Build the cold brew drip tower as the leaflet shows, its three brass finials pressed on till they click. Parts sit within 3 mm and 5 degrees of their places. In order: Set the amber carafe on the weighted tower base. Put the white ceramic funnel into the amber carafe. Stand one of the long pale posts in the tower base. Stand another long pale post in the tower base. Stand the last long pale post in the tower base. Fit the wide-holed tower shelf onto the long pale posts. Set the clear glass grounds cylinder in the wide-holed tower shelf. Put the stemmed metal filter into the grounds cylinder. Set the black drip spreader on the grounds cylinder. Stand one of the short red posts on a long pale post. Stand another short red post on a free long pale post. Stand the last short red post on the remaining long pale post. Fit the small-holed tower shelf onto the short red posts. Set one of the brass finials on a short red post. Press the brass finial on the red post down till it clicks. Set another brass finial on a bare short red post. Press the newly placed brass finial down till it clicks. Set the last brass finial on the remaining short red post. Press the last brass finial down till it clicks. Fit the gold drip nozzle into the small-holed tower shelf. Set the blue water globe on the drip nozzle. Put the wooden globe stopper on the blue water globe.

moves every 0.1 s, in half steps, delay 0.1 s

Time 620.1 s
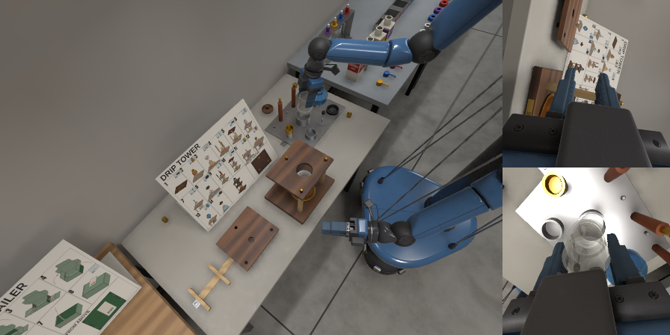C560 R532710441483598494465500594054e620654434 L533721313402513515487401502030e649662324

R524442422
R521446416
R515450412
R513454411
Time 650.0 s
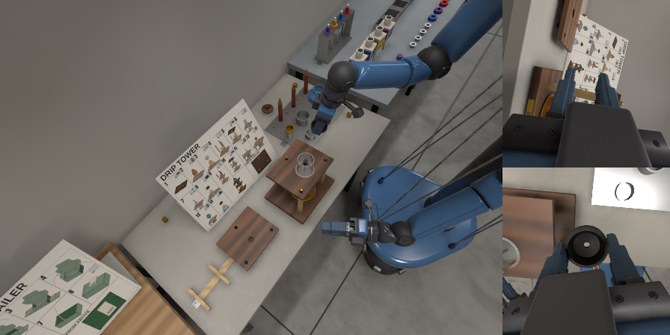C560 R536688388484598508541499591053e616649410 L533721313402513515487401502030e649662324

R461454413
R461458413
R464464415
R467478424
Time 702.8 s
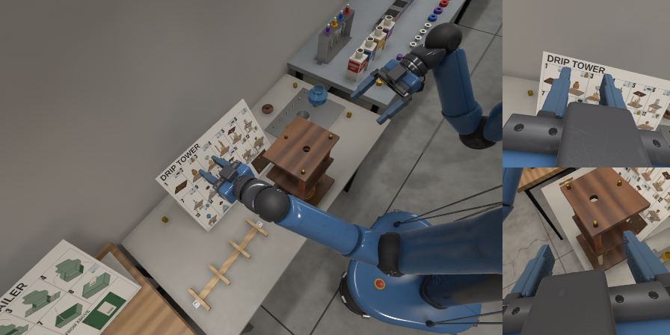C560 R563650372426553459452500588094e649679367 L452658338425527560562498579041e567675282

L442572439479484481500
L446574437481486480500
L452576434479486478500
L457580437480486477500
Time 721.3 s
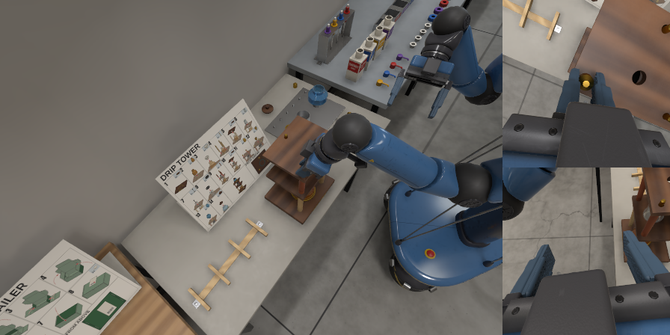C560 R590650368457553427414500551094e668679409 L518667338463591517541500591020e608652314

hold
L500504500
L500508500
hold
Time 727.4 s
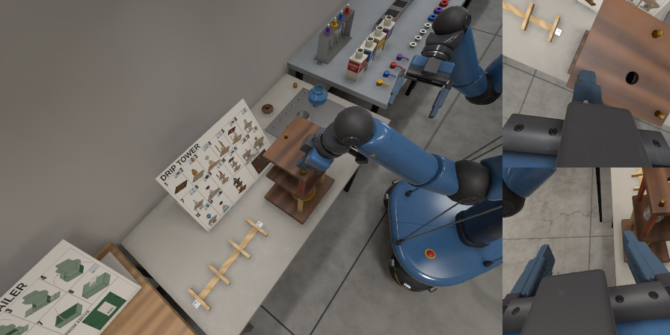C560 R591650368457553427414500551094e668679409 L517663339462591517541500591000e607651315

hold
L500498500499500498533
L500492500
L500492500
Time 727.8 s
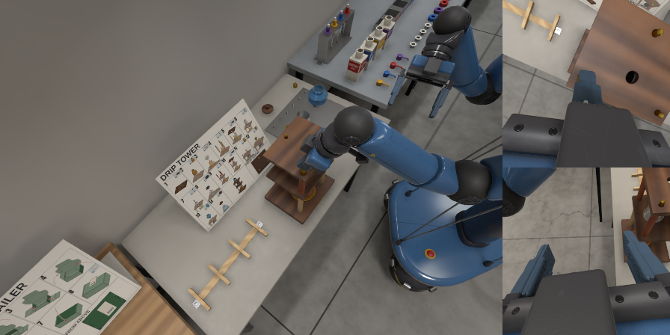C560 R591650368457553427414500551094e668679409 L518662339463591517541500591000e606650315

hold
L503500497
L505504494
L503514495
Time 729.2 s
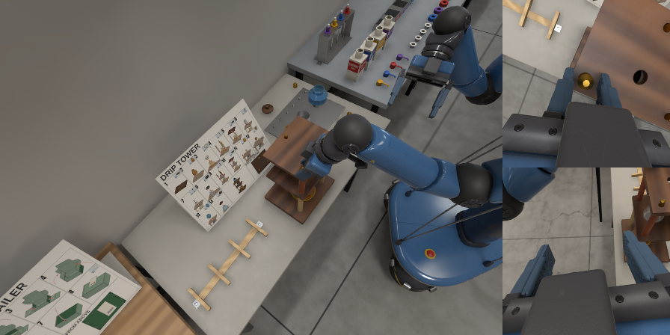C560 R591650368457553427414500551094e668679409 L518668338463591517541500591033e608653314

hold
hold
hold
hold
L500494500
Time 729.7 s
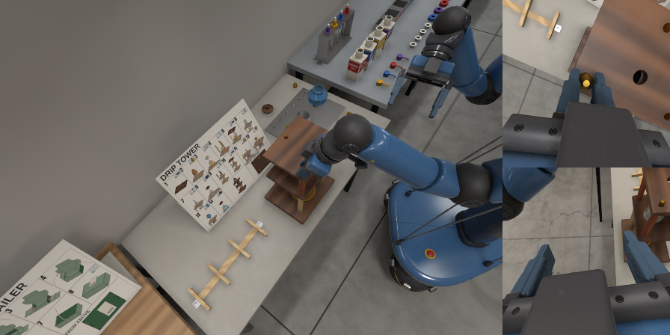C560 R591650368457553427414500551094e668679409 L518668338463591517541500591020e608653314

L500492500
L500492500
hold
hold
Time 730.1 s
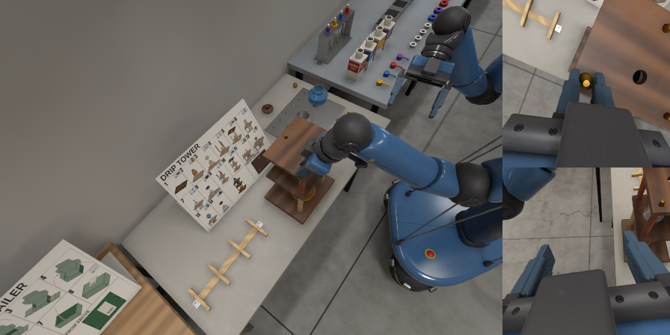C560 R590650368457553427414500551094e668679409 L518667338463592516541500591020e608652314

hold
L502502499
L502508499
hold
hold
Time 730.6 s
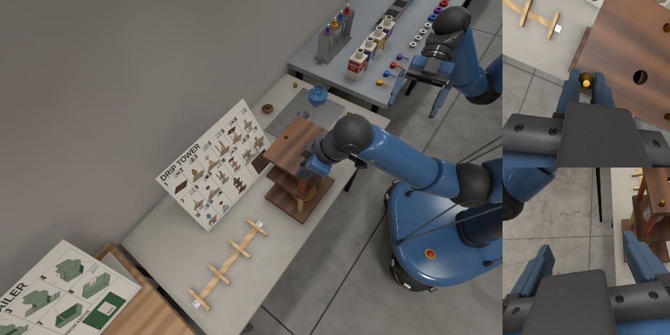C560 R591650368457553427414500551094e668679409 L518668338463591517541500591020e608653314

L500502500
hold
hold
L500502500500500500513
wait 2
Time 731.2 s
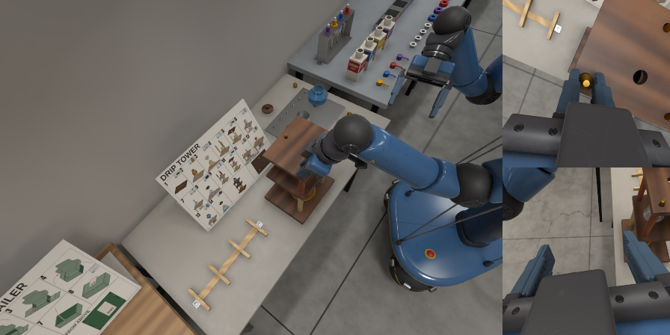C560 R591650368457553427414500551094e668679409 L518668338463591517541500591020e608653314

hold
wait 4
L502498499
hold
L500498500
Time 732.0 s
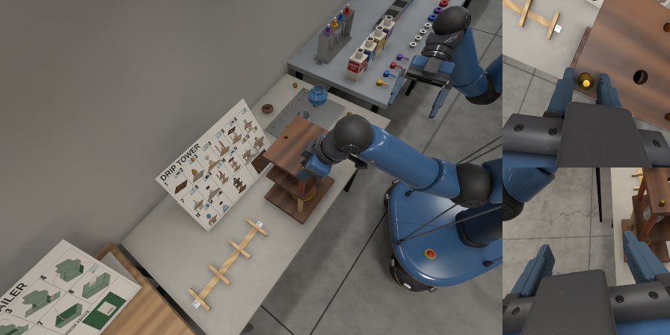C560 R591650368457553427414500551094e668679409 L518668338463591517541500591033e609653314

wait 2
R500500500500500500460 L500480500
R500500500500500500460 L501462498
R500498500500500500460 L500450494
L500448485
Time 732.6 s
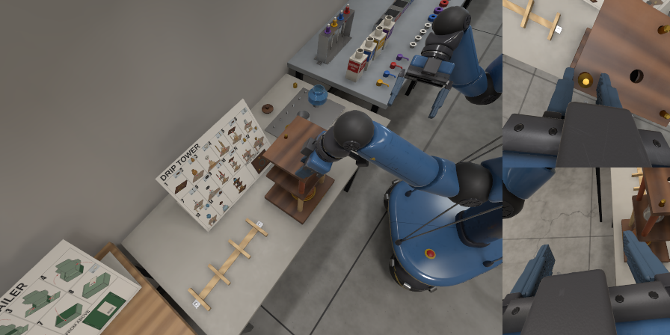C560 R590650368457553427414500551091e668679409 L518663338463591517541500591033e606650314

R502500499500500500460 L498460461
R502500499500500500471 L497478434499500498500
L497496415
L497510407499498496500
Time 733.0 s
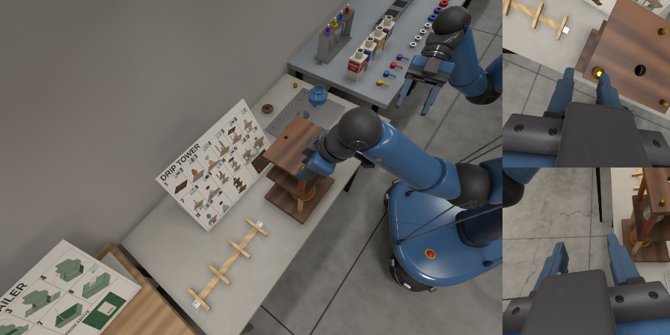C560 R591650369457553427414500551054e668679409 L518655330463592517541500591033e604648311

L496518405
L496522405497500497500
L499526406
L497526407499500498500
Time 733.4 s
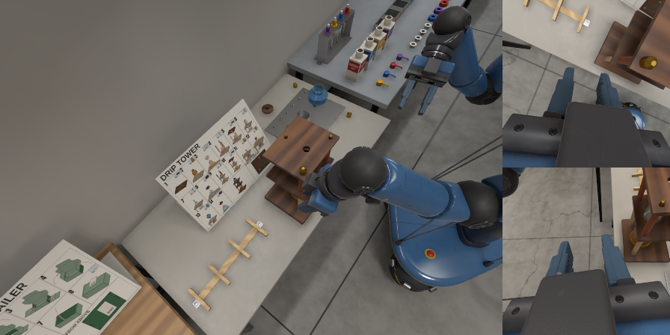C560 R591650368457553427414500551041e668679409 L517659308465593515541500591033e604649300

L497524407499500496500
L497524407
L496522411498500499500
L497518421
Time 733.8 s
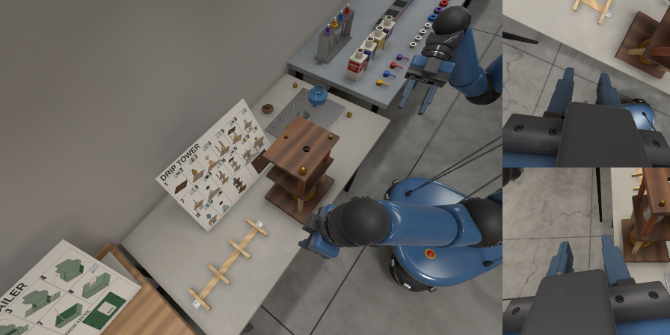C560 R591650368457553427414500551041e668679409 L516665285468593515541500591033e604648288

L498512440499498498500
L500506460
L500502481
hold
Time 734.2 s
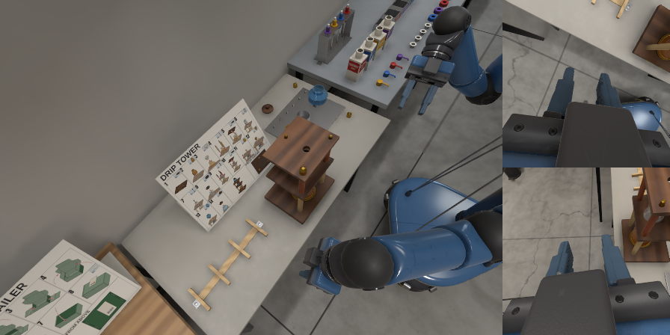C560 R591650368457553427414500551041e668679409 L515668273469594514541500591033e604647283

hold
hold
hold
B502499500
B507495500
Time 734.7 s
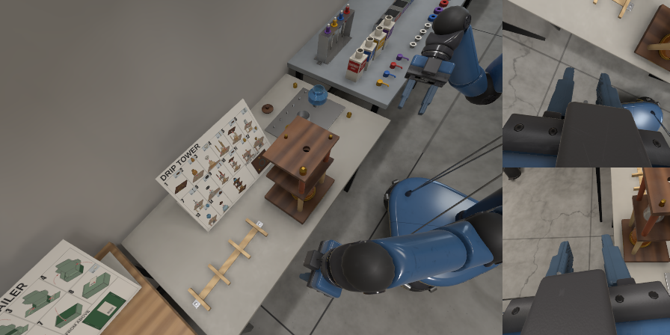C560 R591650368457553427414500551041e668679409 L515668273468594514540500591033e604647283

B513489500
B520483500
B525478500
B529475500
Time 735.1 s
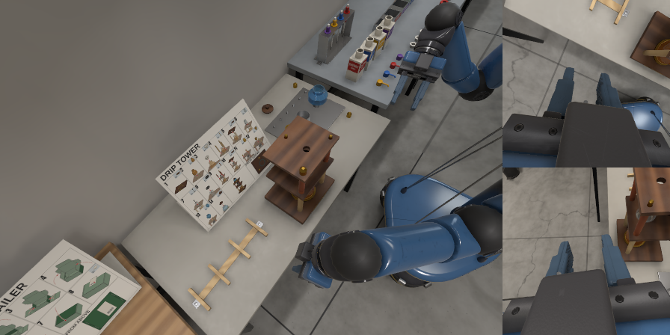C560 R584650376457553427414500551041e661679417 L509668281468594514540500591033e597647291

B530474501
B530475501
B527477500
B524480500
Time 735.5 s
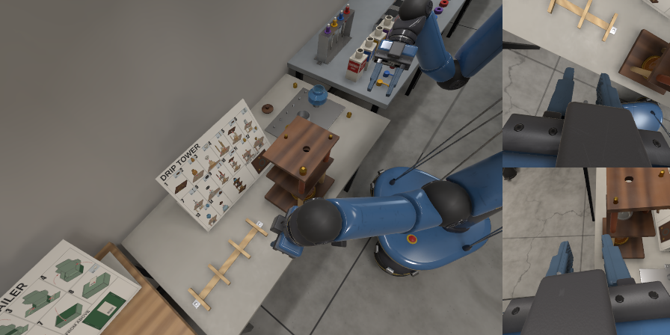C560 R573650388457553427414500551041e652679427 L498668293469594514540500592033e589647301

B519483500
B514488500
B507494500
hold
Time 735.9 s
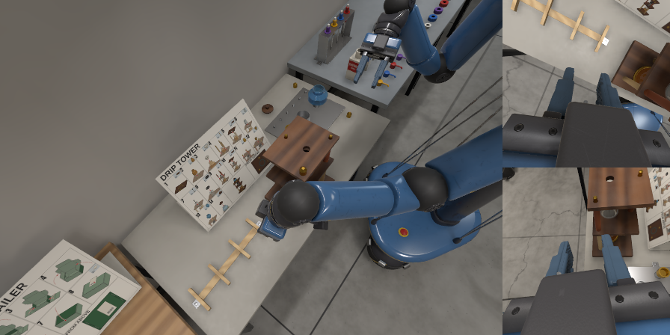C560 R566650397457553427414500550041e644679436 L491668302469594514540500592033e580647311

hold
hold
hold
hold
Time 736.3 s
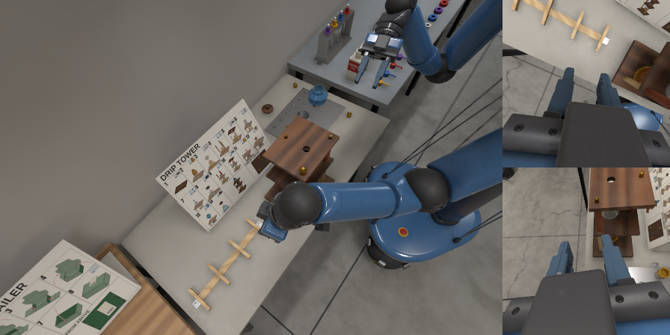C560 R567649395457553427414500550041e644679436 L492668300468594514540500592033e581647310

R498504507 B500500500
R502520514503502497500
R509540522507506496500
R514564540513512494500
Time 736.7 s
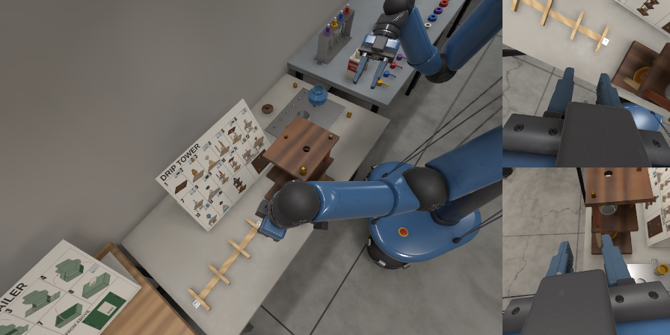C560 R567653398457555428414501552041e645679436 L492668301469594514540500592033e581647310

R515584556517516488500
R513592565521520485500
R513592565522522483500
R514590561521522481500
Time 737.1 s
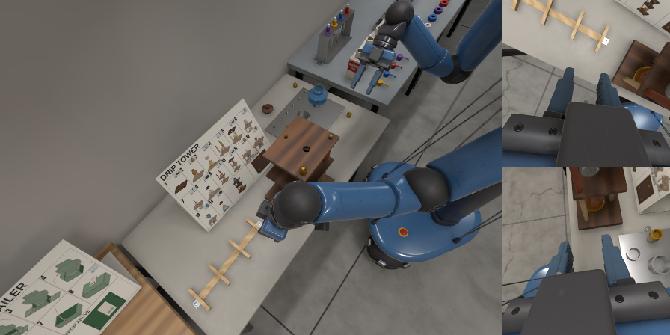C560 R571674412454570445423500564041e660682436 L492668300468594514540500592033e581647310

R515586558521522481500
R517582557521524479500
R517582556521524479500
R517580556520522477500
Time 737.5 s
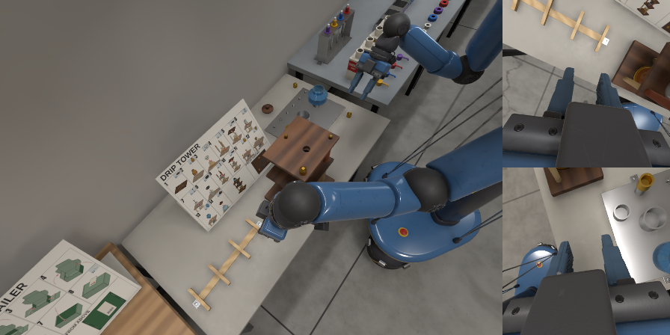C560 R574691423457582462434501575041e666682435 L492668300468594514540500592033e581647310

R517580556520522475500
R517584556518522476500
R519586555516522476500
R519588555514522477500
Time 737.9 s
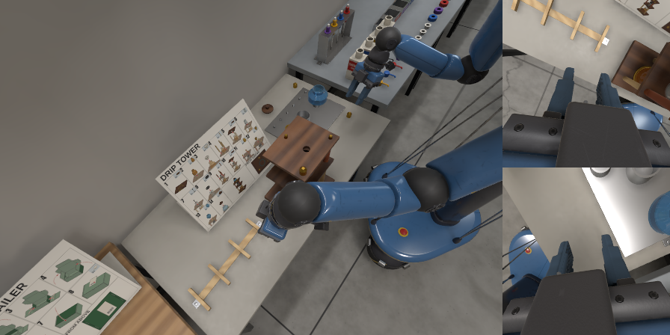C560 R577709435469593480447501585041e670682434 L492668300468594514540500592033e581647310

R518592553514522477500
R516592545512520478500
R513586536509516483500
R508568520505510490500
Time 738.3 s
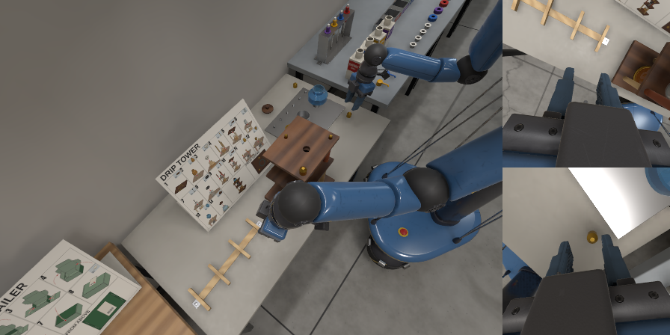C560 R581730446483598492461501592041e669682434 L492668300468594514540500592033e581647310

R505546509503504495500
R503522503501502498500
hold
hold
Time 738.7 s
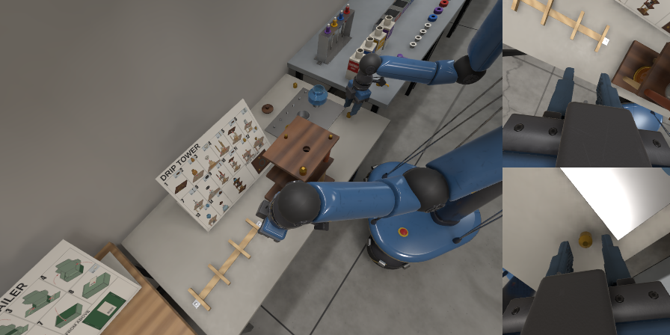C560 R582739448487599495465500594041e668682435 L492668300468594514540500592033e581647310

R501514498
R501530496
R501534498
R502530499
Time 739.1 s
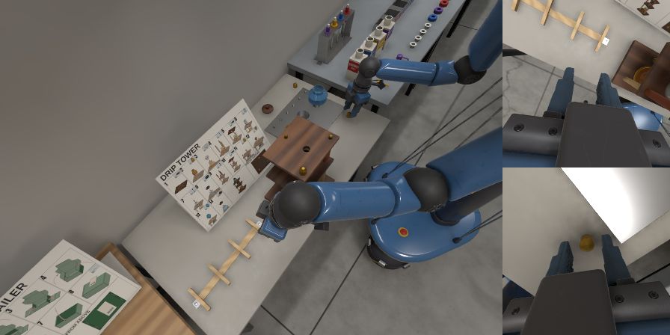C560 R582744448487599495465500594041e668682435 L492668300468594514540500592033e581647310

R502520499
hold
hold
hold
R500498500500498500460
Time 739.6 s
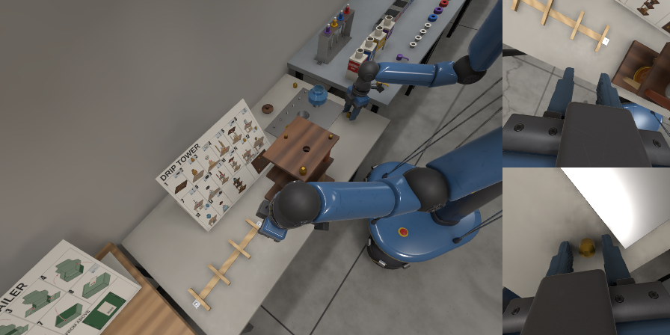C560 R582746448487599495465500594041e668682435 L492668300468594514540500592033e581647310

hold
hold
R500500500
hold
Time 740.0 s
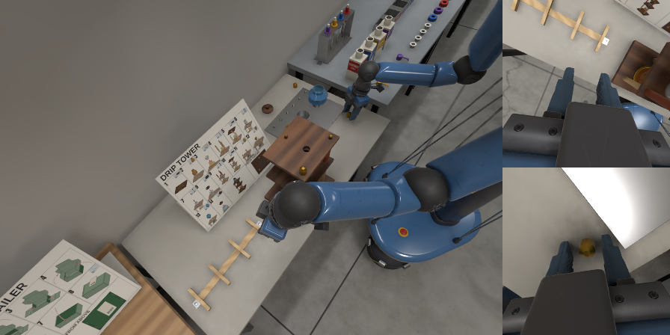C560 R582746447487599495464500593028e668682435 L492668300468594514540500592033e581647310

hold
hold
hold
R498490501
R494472500
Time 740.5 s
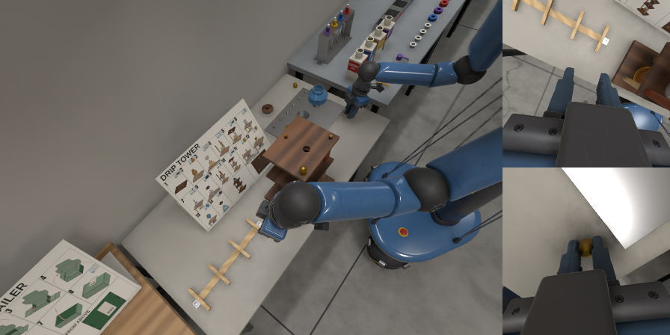C560 R582746447487599495464500593019e668682435 L492668300468594514540500592033e581647310

R477452499
R451436498
R434428495
R424430490
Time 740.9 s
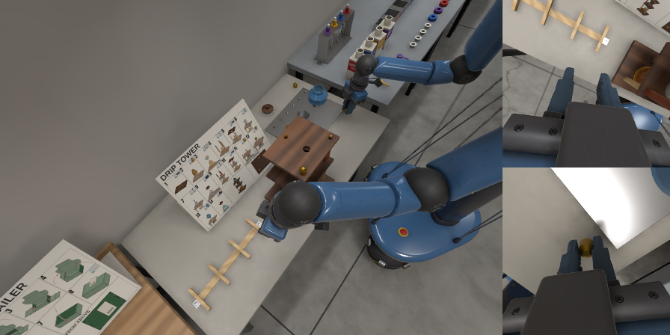C560 R577737447487599495464500593019e663682436 L492668300468594514540500592033e581647310

R420432484
R421432480
R424434475
R424434471
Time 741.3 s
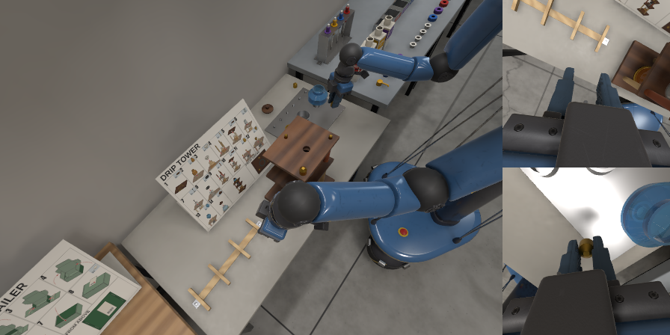C560 R557719443487599495464500593019e640678438 L492668300468594514540500592033e581647310

R426432468
R428434463
R430434456
R434434453
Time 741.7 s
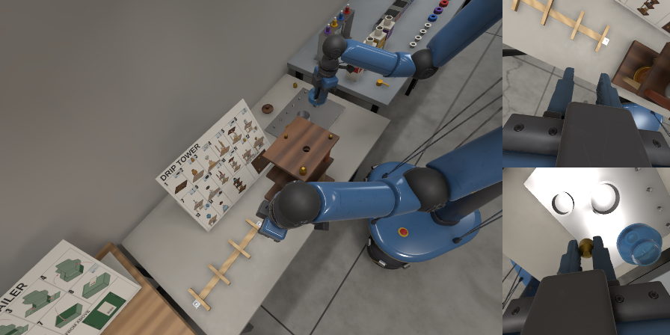C560 R541705436487599495464500593019e622670436 L492668300468594514540500592033e581647310

R436434448
R439434443
R444434440
R449434436
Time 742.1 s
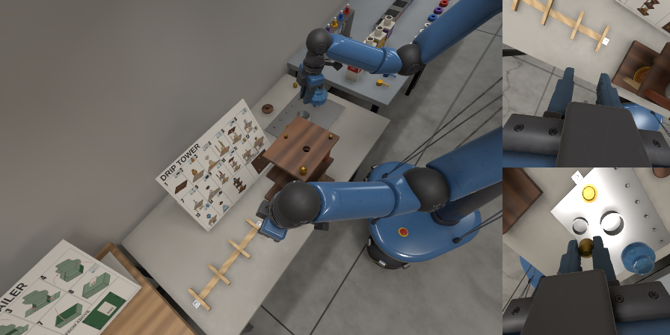C560 R528692425487599495464500593019e610662432 L492668300468594514540500592033e581647310

R453436433
R455438428
R460440424
R466440421
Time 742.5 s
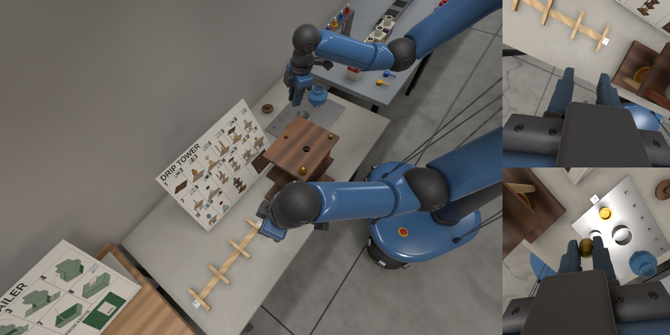C560 R516677408487599495464500593019e596646422 L492668300468594514540500592033e581647310

R471442417
R475446411
R480452408
R486456406
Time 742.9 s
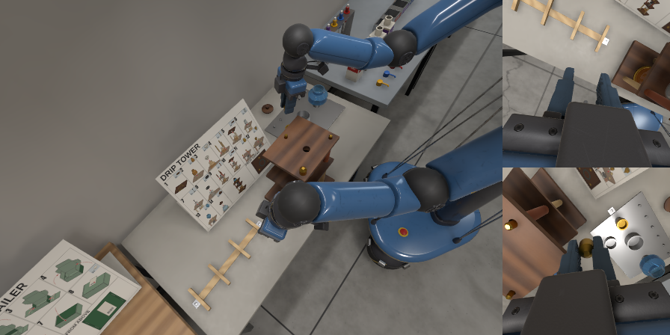C560 R510666392487599495464500593019e590636414 L492668300468594514540500592033e581647310

R492466412
R500482423
R502502445
R501518475
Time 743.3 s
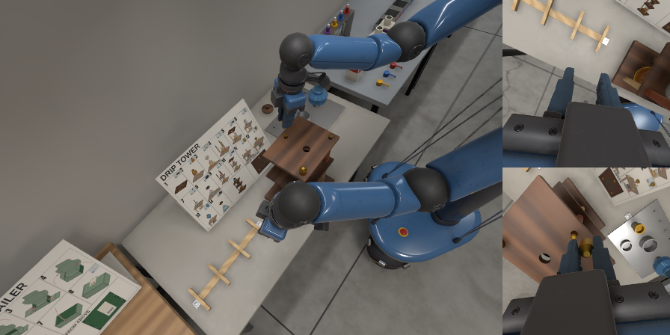C560 R508659371487599495464500593019e588622402 L492668300468594514540500592033e581647310

R500520494
R500512500
hold
hold
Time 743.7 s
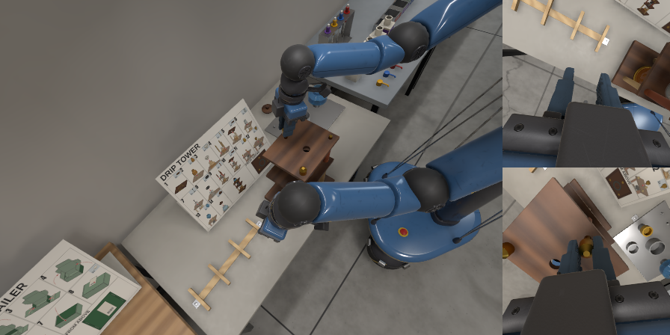C560 R508663369487599495464500593019e588622402 L492668300469594514540500592033e581647310

hold
R502506501
R502516501
R501518502
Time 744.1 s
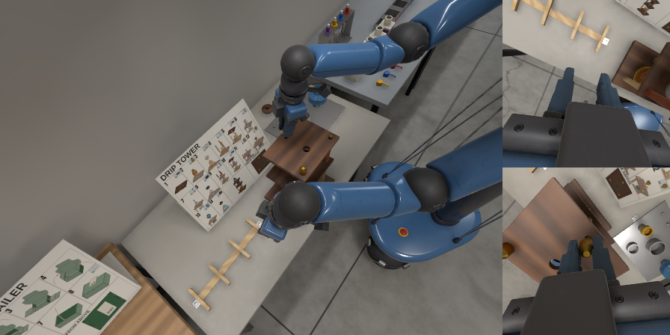C560 R508663369487599495464500593019e588623402 L492668300468594514540500592033e581647310

R501516502
R502516501
R502516499
hold
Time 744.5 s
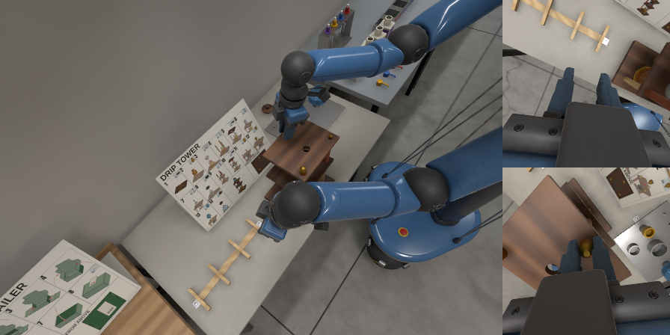C560 R509668369487599495464500593019e589625402 L492668300468594514540500592033e581647310

R500502500
hold
hold
R500502500500500500514
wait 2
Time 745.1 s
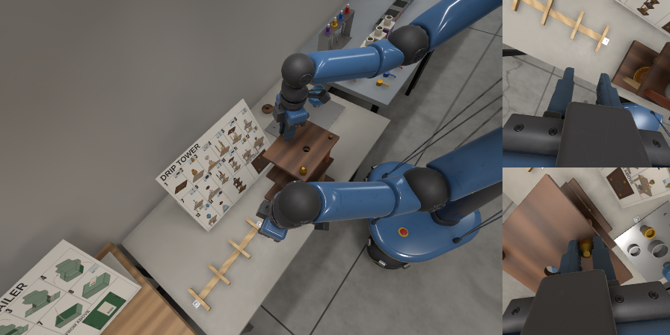C560 R508668369487599495464500593019e589625402 L492668300468594514540500592033e581647310

hold
hold
hold
R502492499
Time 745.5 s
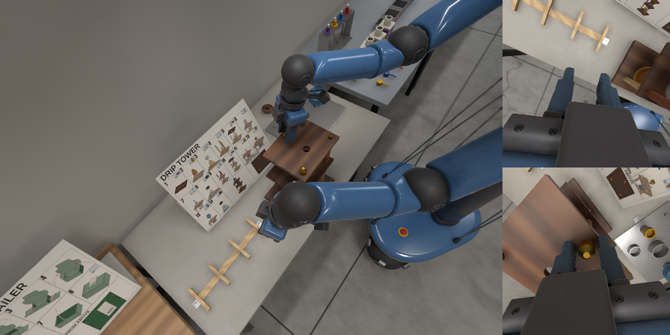C560 R508669369487599495464500593033e589625402 L492668300468594514540500592033e581647310

R502480499
R500472500
R501472502
R498478501
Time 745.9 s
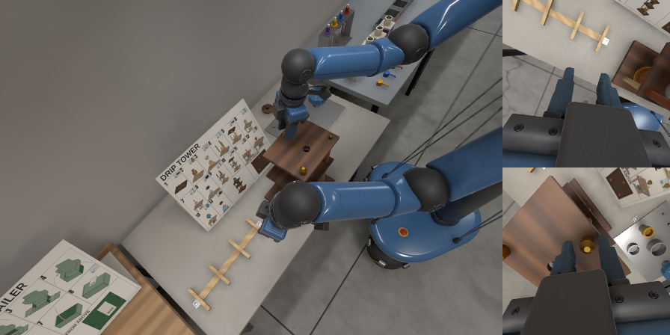C560 R508664369487599495464500593033e589624402 L492668300468594514540500592033e581647310

R492486500
R490492501
hold
hold
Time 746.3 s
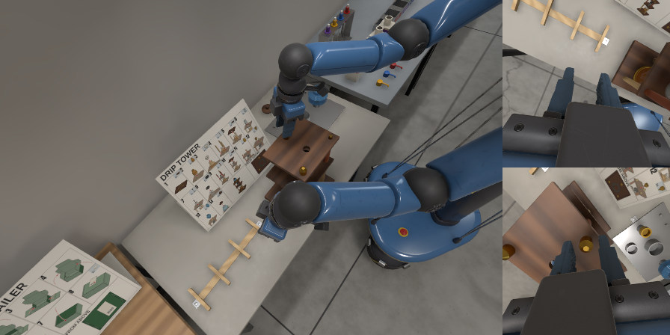C560 R507662369487599495464500593033e587621402 L492668300468594514540500592033e581647310

hold
R502498499500500500467
hold
hold
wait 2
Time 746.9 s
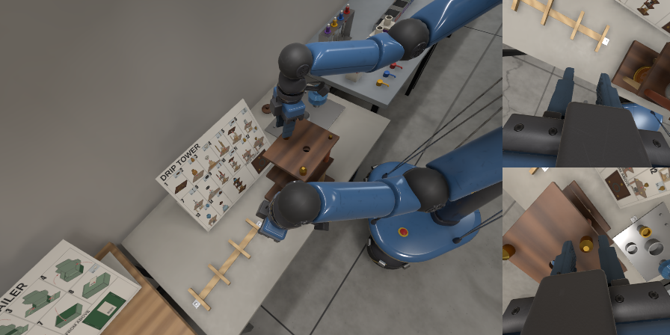C560 R507662369487599495464500593018e587620402 L492668300468594514540500592033e581647310

hold
hold
hold
hold
R500504500
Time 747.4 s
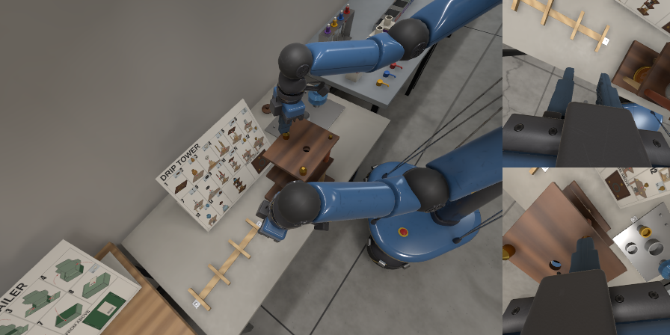C560 R507662369487599495464500593000e587620402 L492668300468594514540500592033e581647310

R500508500
R501510502
R501508502
R502504499
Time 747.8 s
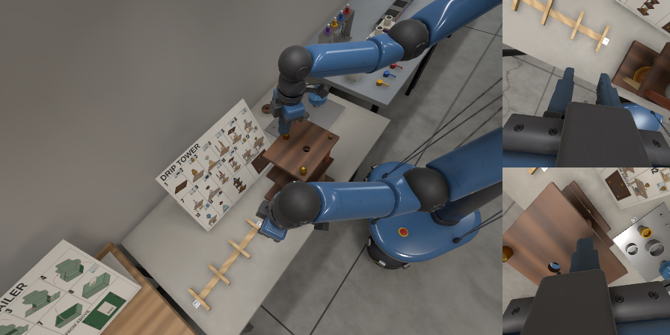C560 R507663369487599495464500593000e587621402 L492668300468594514540500592033e581647310

R502502499
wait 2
R500506500
R500510500
R500514500
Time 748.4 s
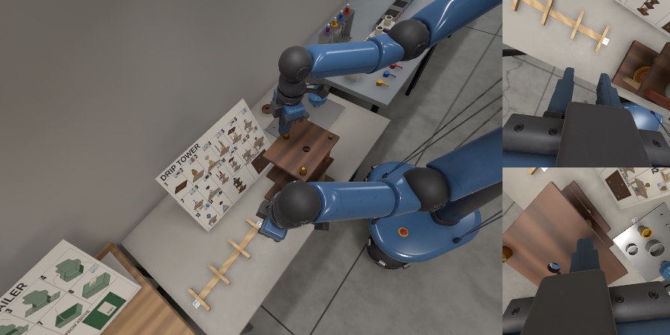C560 R507663369487599495464500593000e587621402 L492668300468594514540500592033e581647310

R500518500
R500522500
R500526500
R500530500
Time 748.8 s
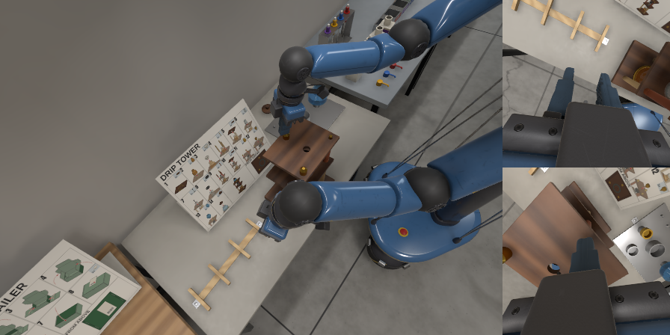C560 R507664369486599495464500593000e587621402 L492668300468594514540500592033e581647310

R500532500
R500534500
R500532500
R500526500
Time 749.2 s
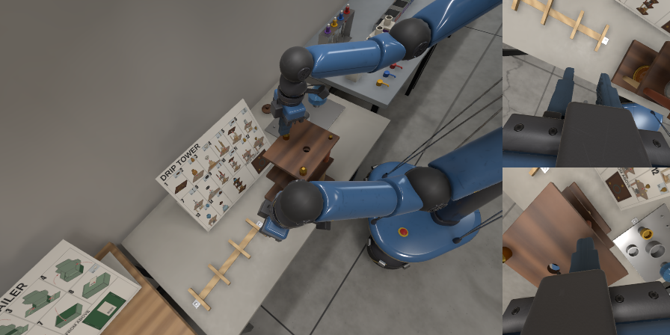C560 R507664369486599494464500593000e587621402 L493667300468594514540500592033e581647310

R500516500
R501508502
R500502500
R500500500
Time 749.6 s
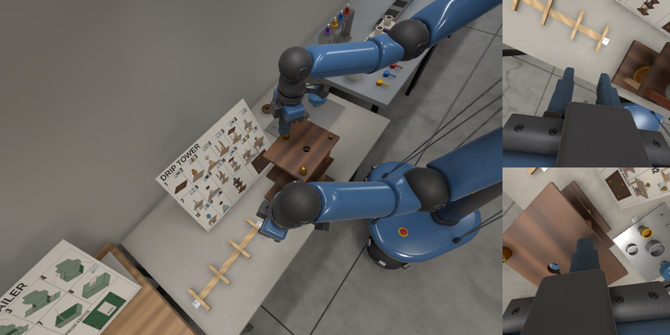C560 R507664369487599495464500593000e587621402 L492668300468594514540500592033e581647310

hold
hold
hold
hold
R500492500500500500533
